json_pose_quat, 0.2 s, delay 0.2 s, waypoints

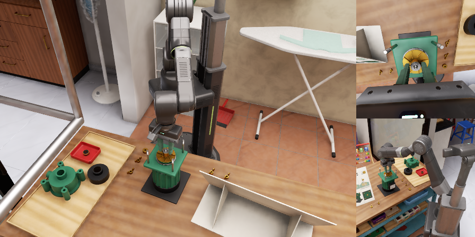R 301 515 213, 0 0 -100, 70 -71 0, 28. Base. Camera 552 1203 1037, -29 -68 -67, -92 38 2
{"arm": {"position": [0.301, 0.515, 0.213], "rotation": [0.001, -0.925, -0.380, 0.001], "gripper": 0.028}, "base": [0.000, 0.000, 0.000]}

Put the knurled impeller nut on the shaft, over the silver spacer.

{"arm": {"position": [0.301, 0.515, 0.219], "rotation": [0.003, -0.924, -0.382, 0.002], "gripper": 0.041}, "base": [0.001, 0.000, 0.000]}
